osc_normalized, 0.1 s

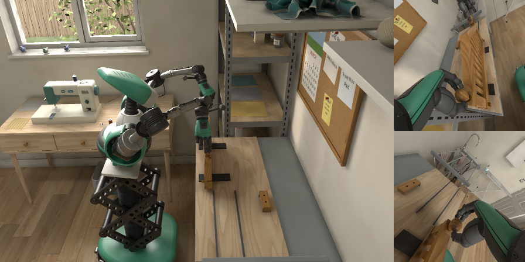R 439 -176 259, 0 0 -100, 8 -100 0, 34, tips 16 23 124, 24 72 126, 6 72 126, -10 43 56, -22 42 51. L 440 269 255, 0 0 -100, -51 86 0, 32, tips 14 -22 124, 24 -69 126, 5 -69 126, -10 -42 56, -22 -42 51. Base. Camera 425 -1531 1185, -2 85 -52, 100 1 -3

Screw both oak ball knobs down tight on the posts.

[-0.002, -0.006, -0.004, 0.006, 0.012, 0.322, 0.16, -0.002, -0.008, 0.000, 0.000, 0.026, 0.000, 0.000, 0.016, 0.000, 0.001, -0.014, 0.027, -0.003, 0.000, 0.012, 0.001, 0.006, -0.001, 0.001, -0.001, 0.247, 0.16, 0.001, 0.020, 0.000, 0.000, -0.024, 0.000, 0.000, -0.024, 0.001, 0.001, 0.001, 0.020, 0.004, 0.013, 0.013, 0.000, 0.000, 0.000]
